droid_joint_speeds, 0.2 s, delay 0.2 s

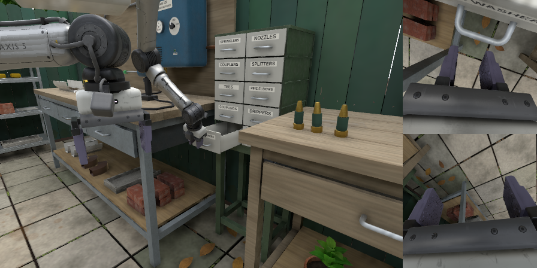R joints 38 9 -67 83 38 -92 63, 448 17 946, 0 0 -100, 0 -100 0, 94. L joints -41 1 23 89 -6 -67 96, -49 423 738, -38 25 -89, 88 41 -26, 35. Torso joints 560. Base. Camera 848 -24 1084, -85 45 -29, 47 88 -1

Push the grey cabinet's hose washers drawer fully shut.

[0.00, 0.01, 0.00, -0.01, 0.00, 0.01, -0.01, 0.00, 0.05, 0.25, 0.01, -0.33, 0.15, 0.16, 0.00, 0.63, 0.004, 0.000, 0.000, 0.00]
